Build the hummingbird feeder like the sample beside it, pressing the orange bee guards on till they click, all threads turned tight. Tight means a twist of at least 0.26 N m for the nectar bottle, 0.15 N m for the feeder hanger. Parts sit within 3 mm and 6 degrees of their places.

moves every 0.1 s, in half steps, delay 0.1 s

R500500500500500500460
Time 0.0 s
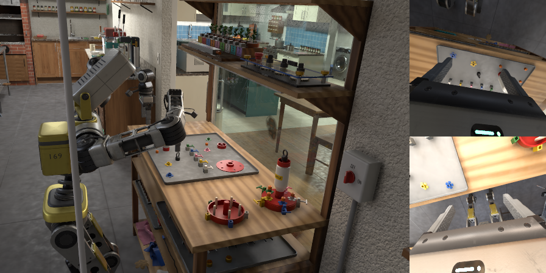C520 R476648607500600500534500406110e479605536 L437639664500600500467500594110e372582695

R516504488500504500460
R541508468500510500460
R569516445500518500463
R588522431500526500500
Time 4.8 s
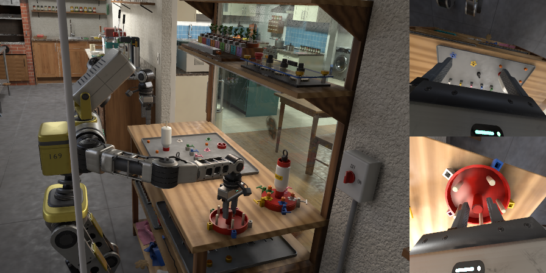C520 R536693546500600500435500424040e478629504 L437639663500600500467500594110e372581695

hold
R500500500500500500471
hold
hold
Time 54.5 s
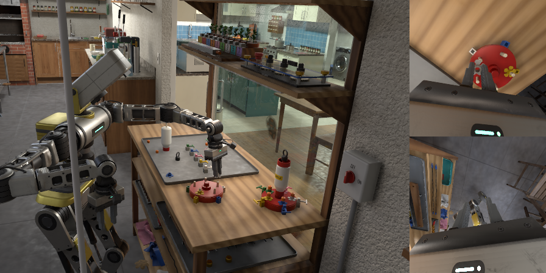C520 R430680503500600500438500422036e365630473 L527683607513599490437500423016e465629660

L505506493
hold
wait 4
L500502500
L500508500
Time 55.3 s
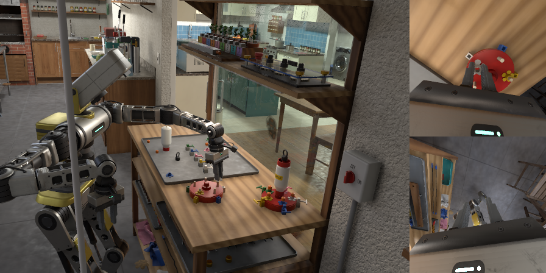C520 R430680503500600500438500422036e365630473 L527683606514599490436501423016e465629659

L499512501
L500512503499500501500
L501510501
L500510500
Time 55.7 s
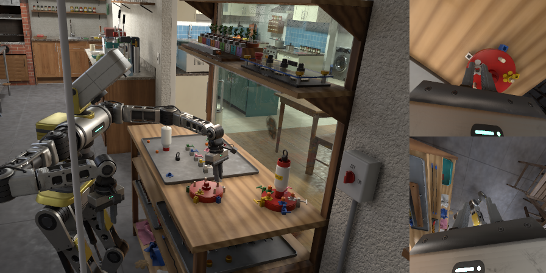C520 R430680503500600500438500422036e365630473 L527686606513599489436500423016e465630659

L499512499
L500512500
L500512500
L500512500
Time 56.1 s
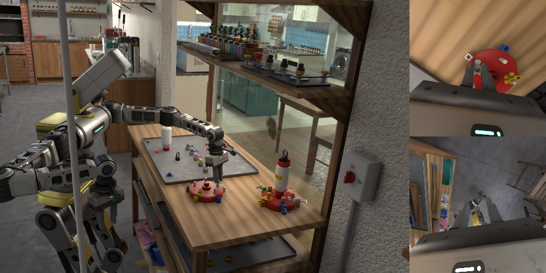C520 R430680503500600500438500422036e365630473 L527688606513599489436500423016e465632659

L500512500
L501512501
L500512500
L500512500
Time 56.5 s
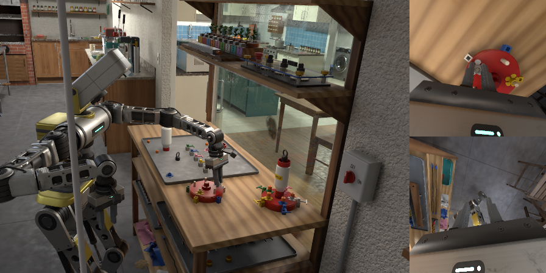C520 R430680503500600500438500422036e365630473 L527691606513599489436500423016e465633659

L500510500
L500508500
hold
hold
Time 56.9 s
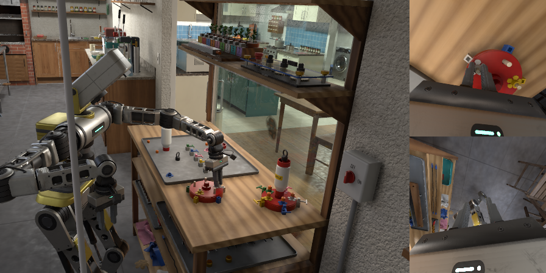C520 R430680503500600500438500422036e365630473 L527693606513598489437500423016e465634659

L500502500500500500512
hold
hold
hold
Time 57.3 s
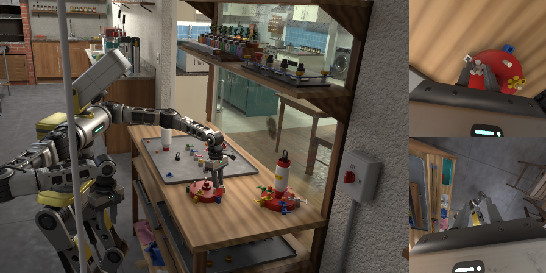C520 R430680503500600500438500422036e365630473 L527693606513598489436500423028e465634659

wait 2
L488470508500502500500
L472444517500506500500
L442448534500512500500
L415474550501518501503
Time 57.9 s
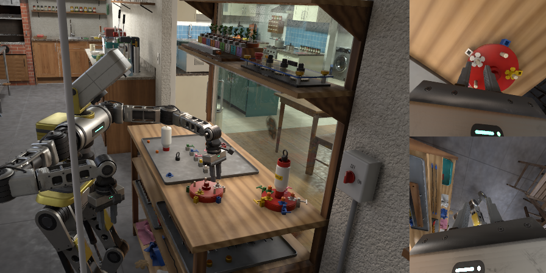C520 R430680503500600500438500422036e365630473 L523685609513598489434500425028e465631664

L398490563501526501500
L388496567501532501500e458492614
L382502569499536501500e446496613
L379508569500538503500e440502603
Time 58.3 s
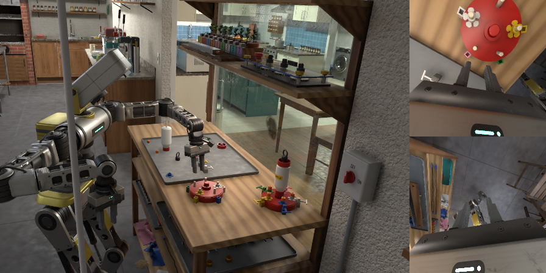C520 R430680503500600500438500422036e365630473 L498683624511598486419501442031e456628694

L380516570500536503500e430506598
L382524569500532503500e425510593
L401534557499526501500e430512572
L429544540500518500500
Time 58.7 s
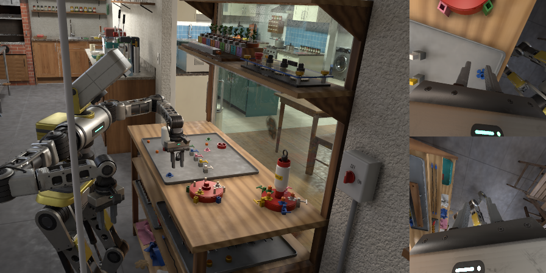C520 R430680503500600500438500422036e365630473 L474688638507598484407501462031e441630713

L461536522501510501500
L487516509
hold
hold
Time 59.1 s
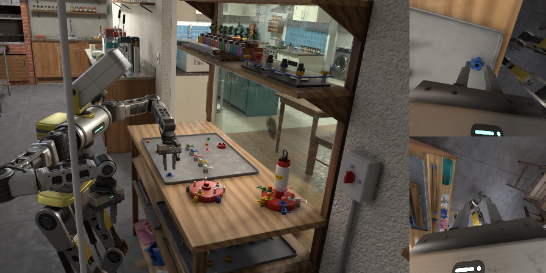C520 R430680503500600500438500422036e365630473 L469693641506599484406500466031e437631716

hold
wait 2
L499522499
L500542497
L500538497
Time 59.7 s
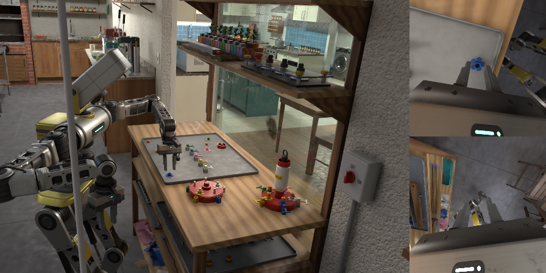C520 R430680503500600500438500422036e365630473 L469696641506599484406500466031e437633715

L500518500
L499506501
hold
hold
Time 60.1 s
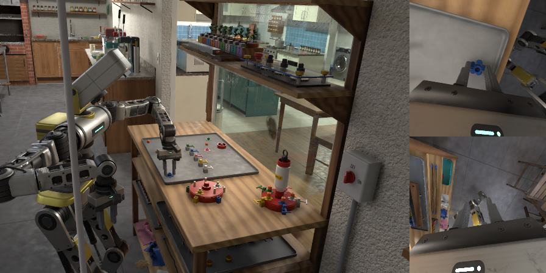C520 R430680503500600500438500422036e365630473 L469699641506599484406500466031e438634715

L500500500500500500477
hold
hold
hold
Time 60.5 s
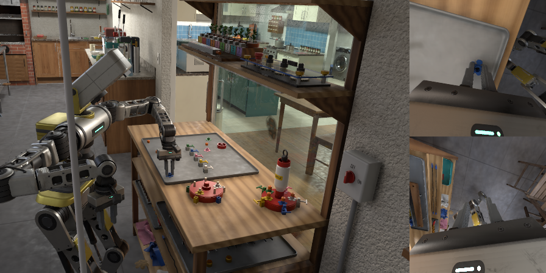C520 R430680503500600500438500422036e365630473 L469700641506599484406500466017e438634715

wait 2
L510472491500496500500
L524444479500490500500
L549436456500480500500
L571444436501472501500
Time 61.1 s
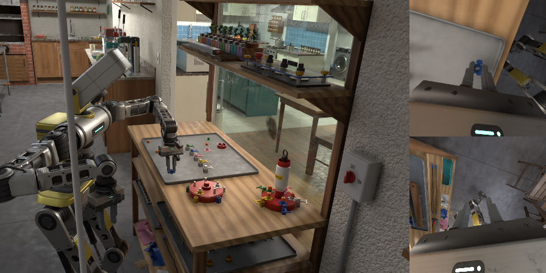C520 R430680503500600500438500422036e365630473 L474690636507599484409500459017e442631711

L586454422501466501500e575476410
L590462418501462499500
L592472417501458499500
L593478415500456497500
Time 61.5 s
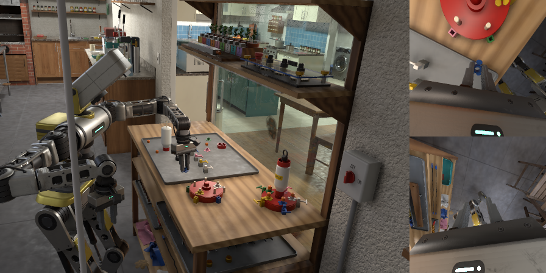C520 R430680503500600500438500422036e365630473 L493682619510599488423500436017e457627691

L595484414500456497500
L593488415500460497500
L587494421499466496500
L583500428499470496500
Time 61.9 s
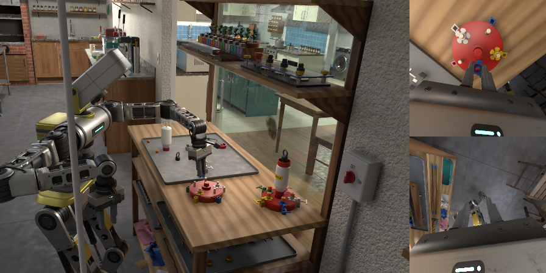C520 R430680503500600500438500422036e365630473 L512679600513599491445500416017e465626665

L568514441499478496500
L549528459499486499500
L529528479499492499500
L513514494
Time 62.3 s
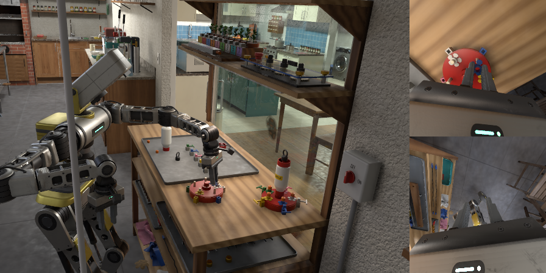C520 R430680503500600500438500422036e365630473 L523683591515599492456500410017e465629647

L504504499
hold
hold
hold
hold
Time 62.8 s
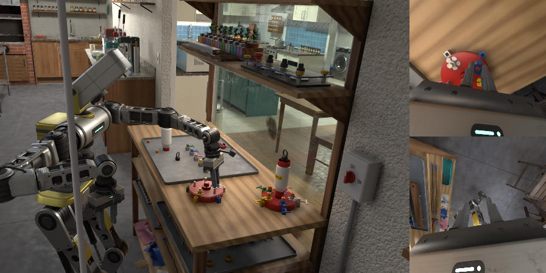C520 R430680503500600500438500422036e365630473 L524683590516598492456500410017e465629646

hold
L499506501
L499510501
L500512500
L501512501501500499500
L500512500
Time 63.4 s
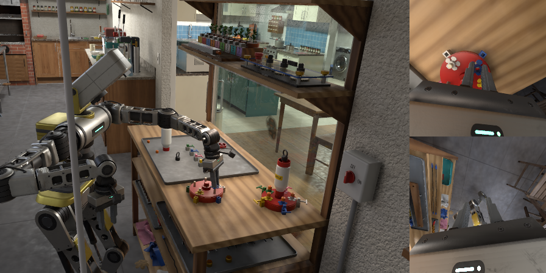C520 R430680503500600500438500422036e365630473 L523686591516598492456500410017e465630647

L500512500
L500510500
L500510500
L500512500
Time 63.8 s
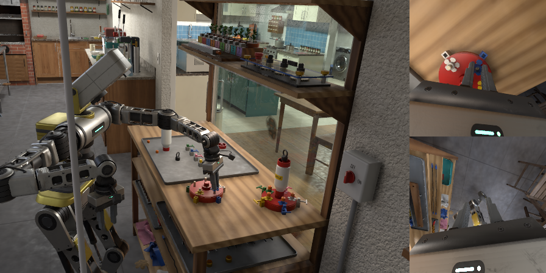C520 R430680503500600500438500422036e365630473 L523688591516598493456501410017e465631647

L500512500
L500512500
L500512500
L500512500
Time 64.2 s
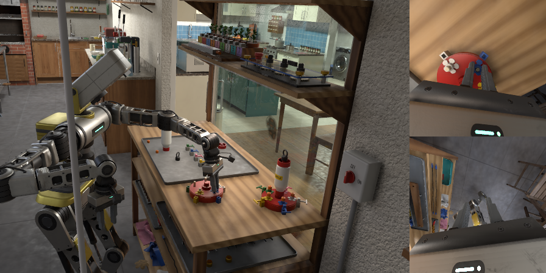C520 R430680503500600500438500422036e365630473 L523691591516598493456501410017e465633647

L500510500
L500510500
hold
hold
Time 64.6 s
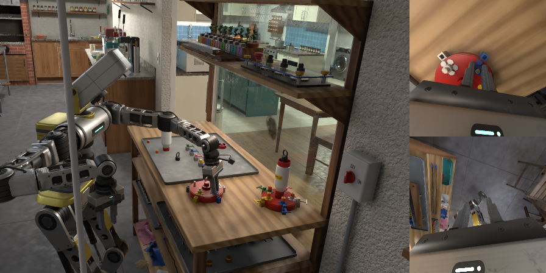C520 R430680503500600500438500422036e365630473 L523693591516598493456501410017e465633646

L500502500
hold
L500502500500500500511
hold
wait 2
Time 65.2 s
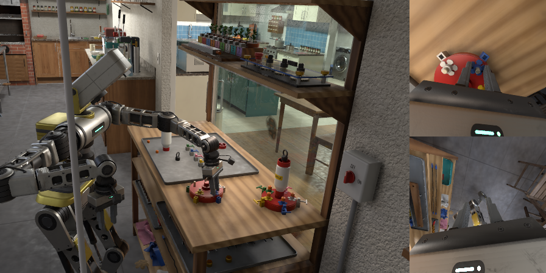C520 R430680503500600500438500422036e365630473 L523693591516598493456501410028e465634646

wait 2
L501466507500498500500
L499434523500496500500
L497430565500490500500
L493450606500486503503
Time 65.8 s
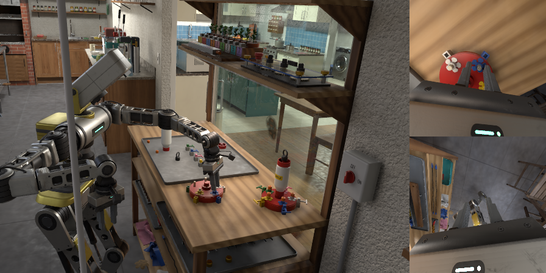C520 R430680503500600500438500422036e365630473 L523684594517598493458501409028e465628654

L493470633500482503500
L492482637499480501500
L492492637501478501500
L493496636501476501500
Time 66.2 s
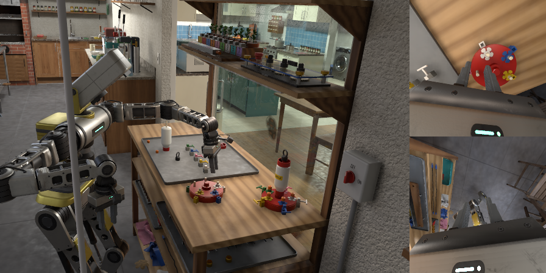C520 R430680503500600500438500422036e365630473 L522678622517598495471500404031e462626679

L493502636500476503500
L492504637500474503500e458494584
L492506637501474501500
L493508636500474500500
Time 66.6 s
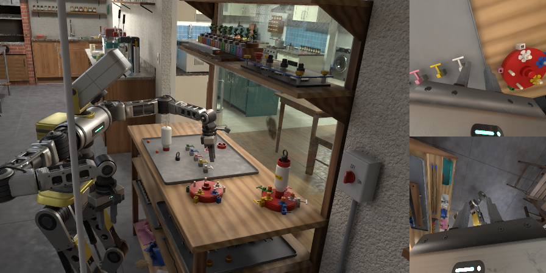C520 R430680503500600500438500422036e365630473 L521678651516599498489500401031e453625698

L492512637500472500500
L492512637500472500500
L492514634503474500500
L492516634501476499500
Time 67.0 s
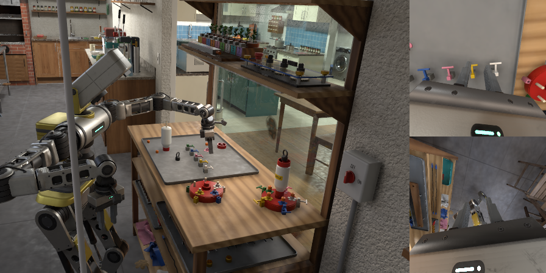C520 R430680503500600500438500422036e365630473 L519681680516599501509499400031e443627710

L493518636500478500500
L493522636500478500500
L492526631501480499500
L492530626501484499500
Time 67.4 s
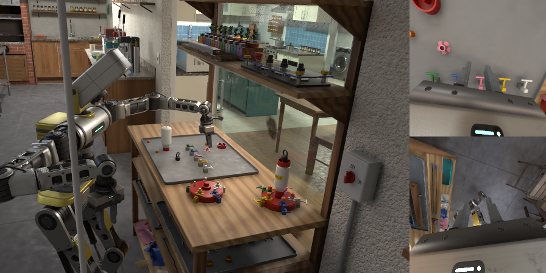C520 R430680503500600500438500422036e365630473 L518685709516599504526500403031e436630716

L495536599501488499500
L497538565501492499500
L500524530
L500508508
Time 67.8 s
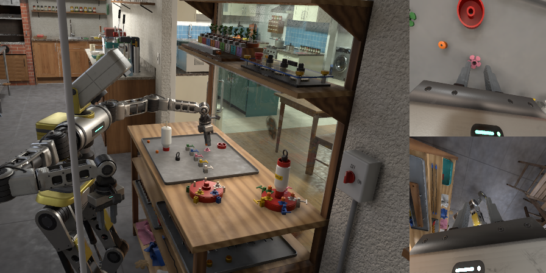C520 R430680503500600500438500422036e365630473 L516693728516599506534500406031e436632716

hold
hold
hold
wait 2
L501522499
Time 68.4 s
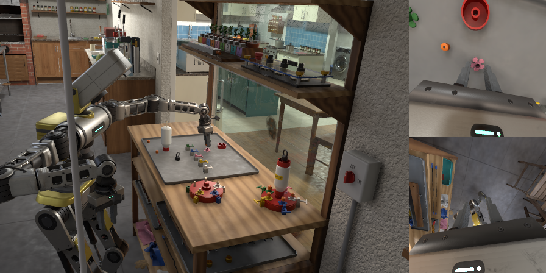C520 R430680503500600500438500422036e365630473 L517693728517598506534500406031e436632716

L503542497
L501538499
L500518500
hold
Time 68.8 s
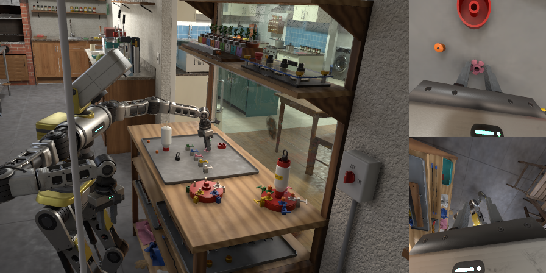C520 R430680503500600500438500422036e365630473 L517699728516598506534500406031e437635715

hold
L500500500500500500477
hold
hold
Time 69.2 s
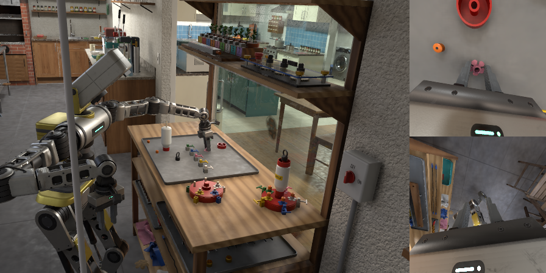C520 R430680503500600500438500422036e365630473 L517699728517598506534500406016e437635715

hold
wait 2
L500472482499506501500
L499446457500514503500e493472507
L500438419500526503500
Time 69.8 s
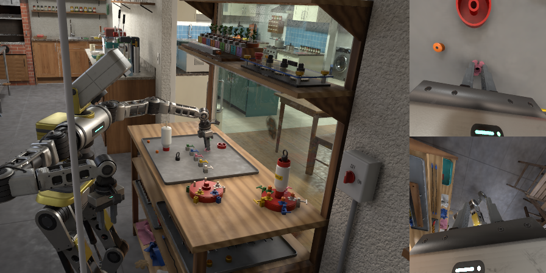C520 R430680503500600500438500422036e365630473 L517696725516599505531500405016e436632716

L499450385501538504500
L498462367500548506500
L497470362498554504500
L497476362498558504500
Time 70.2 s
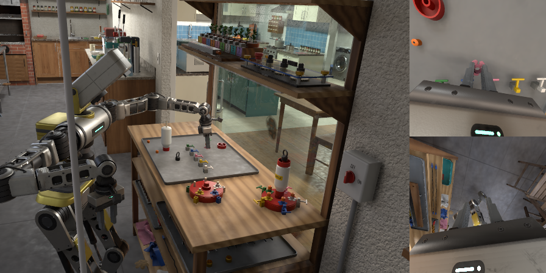C520 R430680503500600500438500422036e365630473 L516686705515599502506501400016e437629715

L496480361498562504500
L497484360497564503500
L497486362499564501500e543492455
L497488362497564500500e542488451
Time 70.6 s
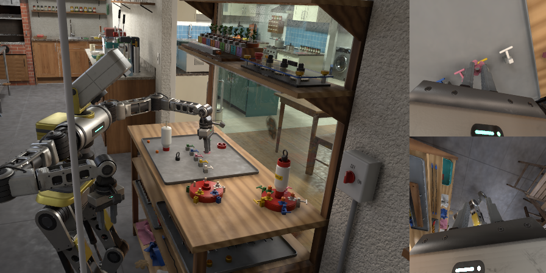C520 R430680503500600500438500422036e365630473 L515681671511599495456500410016e446628707

L496490361496562498500
L496492361496558498500
L498494361496554498500
L497500362496550498500
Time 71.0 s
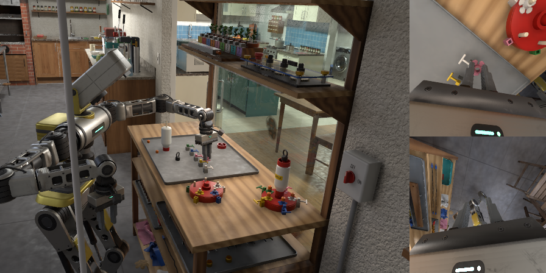C520 R430680503500600500438500422036e365630473 L514679642508599488421499438016e456627693

L497506368496542496500
L498518397496530496500
L498528432497518497500
L500522467
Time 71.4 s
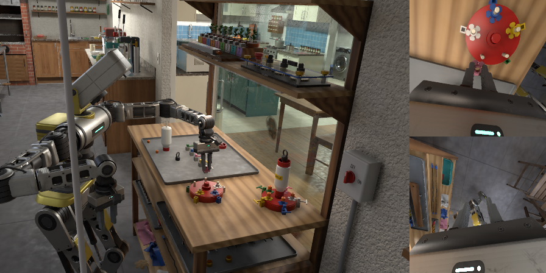C520 R430680503500600500438500422036e365630473 L513681618506599484408500461016e461628681

L500508492500502500500
hold
hold
hold
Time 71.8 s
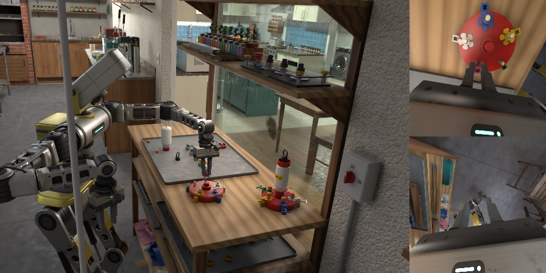C520 R430680503500600500438500422036e365630473 L513684614506598484407500464016e462629678

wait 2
L500502500
L500506500
L500510500
L500512500
L500512500
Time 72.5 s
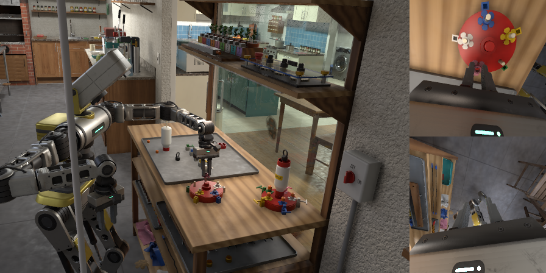C520 R430680503500600500438500422036e365630473 L513685614506598484407500464016e462630678

L500512500
L500512500
L500512500
L500512500
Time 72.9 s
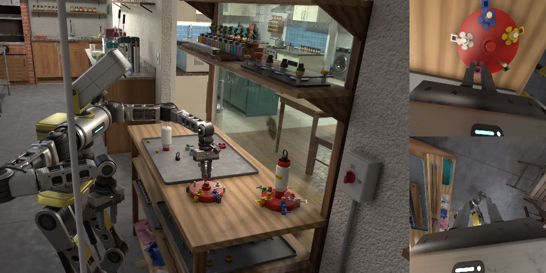C520 R430680503500600500438500422036e365630473 L513688614506598484407500464016e462632678

L500512500
L500512500
L500510500
L500510500
